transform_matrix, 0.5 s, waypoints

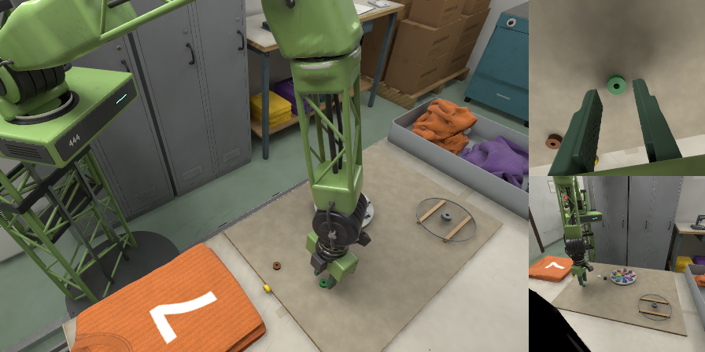R 824 -146 34, 0 0 -100, 76 -65 0, 33. Base. Camera 779 -555 741, -18 71 -68, 97 24 -1
matrix: 0.648 0.762 0.002 0.824 0.762 -0.648 -0.001 -0.146 0.000 0.002 -1.000 0.034; gripper: 0.033
base: 0.000 0.000 0.000

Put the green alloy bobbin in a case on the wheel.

matrix: 0.648 0.761 -0.001 0.824 0.761 -0.648 -0.001 -0.145 -0.001 0.000 -1.000 0.013
